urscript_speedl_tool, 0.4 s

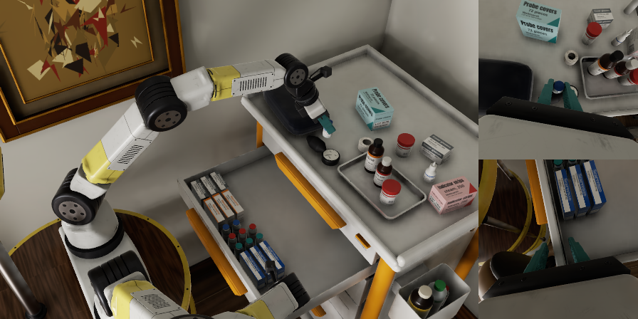R 42 1280 668, -21 91 36, 87 0 50, 49. L 246 1010 1102, 49 86 13, 26 0 -96, 24. Camera 2157, -1 72 69, 100 2 0

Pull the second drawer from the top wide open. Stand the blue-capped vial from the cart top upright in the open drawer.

speedl(in_tool([0.009, 0.000, -0.016, 0.00, 0.00, 0.00]), a=5) # right
rq_move(128) # right
speedl(in_tool([-0.197, 0.051, -0.109, 0.00, 0.00, 0.00]), a=5) # left
rq_move(211) # left
